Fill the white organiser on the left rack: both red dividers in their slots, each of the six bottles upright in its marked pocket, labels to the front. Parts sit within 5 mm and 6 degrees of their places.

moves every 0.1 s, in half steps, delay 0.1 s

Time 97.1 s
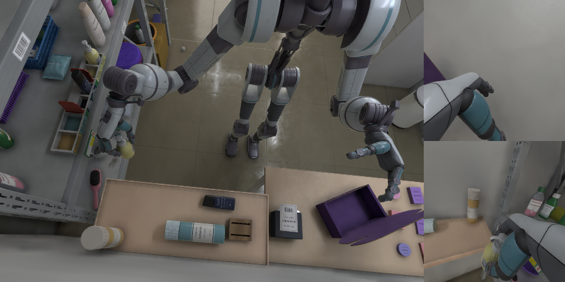C568 R428724334519594471429493430046t521523653i530590654m506590654e481756432 L622666292419485444444496583119t521513652i530370654m506370654e684766406

R485470611503526496500
R485468611503526496500t502519497m500494499e491496561
R485466611505526497500e469476604
R485464611505526497500e455456638
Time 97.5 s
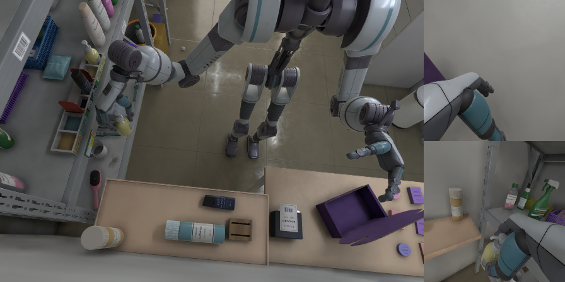C568 R425718356515593468417495445046t521523653i530590654m506590654e483758442 L623667292419485444444496582119t521513652i530370654m506370654e684766406

R483460611505526497500e456442649
R481464608505524497500e462430648
R479462606507524497500e468422647
R478462604507524497500e477414644
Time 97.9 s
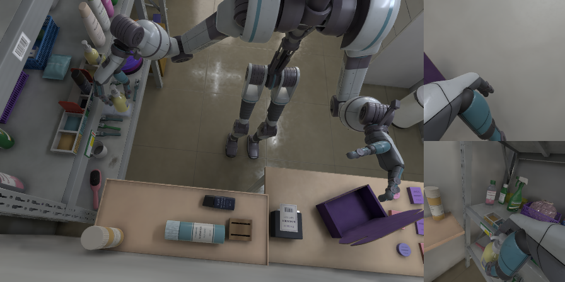C568 R421710379511594468408498460046t521523653i530590654m505590654e475747470 L622666292419485444444497583119t521513652i530370654m506370654e684766406

R472462603506524499500e488420624
R466464602506524499500e497422607
R454470598508522499500e500438581
R441476591508520499500e503438578
